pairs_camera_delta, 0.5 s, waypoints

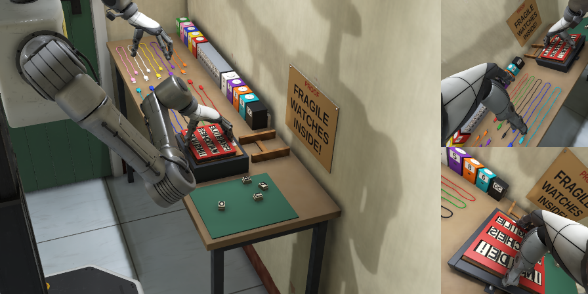R -43 -24 1785, -1 81 58, 94 -19 28, 104, tips 8 -18 130, 25 119 132, 7 118 133, -11 119 129. L -238 -314 1924, 0 83 56, -100 -4 7, 104, tips 9 10 133, 25 -112 135, 6 -113 135, -11 -113 131. Base. Camera 1048, 0 -83 -56

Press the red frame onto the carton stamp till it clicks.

R: position x=+0 y=+17 z=+11 rotation rx=-0.1 ry=-0.2 rz=+0.3 thumb thumb_x=+1 thumb_y=+54 thumb_z=+1 index index_x=-2 index_y=-35 index_z=+6 middle middle_x=-1 middle_y=-19 middle_z=+2 ring ring_x=+0 ring_y=-8 ring_z=+2 | L: position x=+1 y=+0 z=+1 rotation rx=+0.0 ry=-0.1 rz=+0.1 | base forward=+0 left=+0 turn_left=+0.0
